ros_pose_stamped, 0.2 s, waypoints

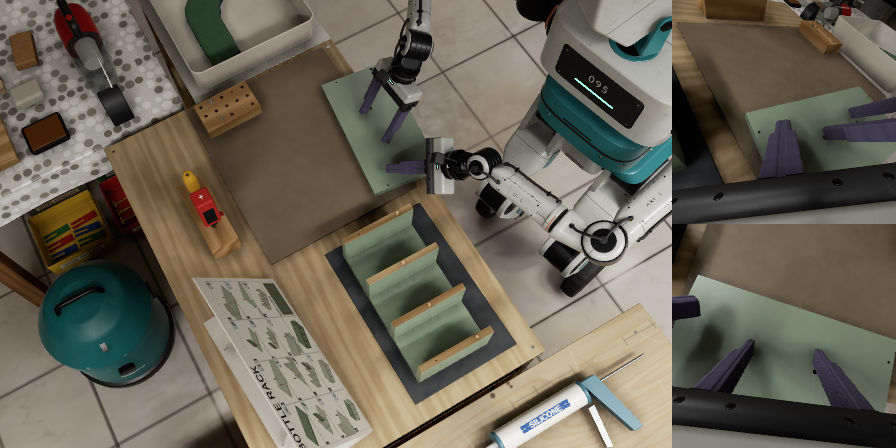R 403 -382 41, 42 -6 -90, -15 -99 0, 90. L 467 -254 58, 38 -71 -60, -60 -68 42, 0. Base. Camera 1050 312 1628, -23 -32 -92, -75 66 -5
right_pose: {position: {x: 0.4032, y: -0.3824, z: 0.0410}, orientation: {x: 0.973, y: -0.072, z: 0.218, w: 0.016}}
right_gripper: {position: 0.0895}
left_pose: {position: {x: 0.4670, y: -0.2540, z: 0.0576}, orientation: {x: 0.863, y: -0.231, z: 0.306, w: 0.328}}
left_gripper: {position: 0.0000}
base: {forward: 0.0000, left: 0.0000, turn_left: 0.000}

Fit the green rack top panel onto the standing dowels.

right_pose: {position: {x: 0.4012, y: -0.3827, z: 0.0335}, orientation: {x: 0.975, y: -0.067, z: 0.211, w: 0.014}}
right_gripper: {position: 0.0898}
left_pose: {position: {x: 0.4741, y: -0.2577, z: 0.0486}, orientation: {x: 0.858, y: -0.249, z: 0.299, w: 0.335}}
left_gripper: {position: 0.0002}
base: {forward: 0.0001, left: 0.0000, turn_left: 0.000}
